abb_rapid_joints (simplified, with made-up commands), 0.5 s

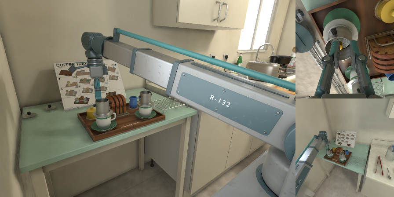R joints -17 103 129 129 0 -103 -58, 719 202 169, 0 0 -100, 96 -27 0, 18. Torso joints 616. Base. Camera 20 427 398, 77 -55 -33, -58 -82 1
MoveAbsJ [-16.7,102.9,128.6,128.6,0.1,-102.9,-57.7], v10, fine, tool0;
g_MoveTo 17.9;
Set_torso [615.7];
Set_base [0.0,0.0,0.0];

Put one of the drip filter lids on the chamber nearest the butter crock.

MoveAbsJ [-19.1,99.8,189.8,189.7,4.1,-97.0,-54.7], v500, fine, tool0;
g_MoveTo 17.4;
Set_base [0.0,-0.1,0.0];
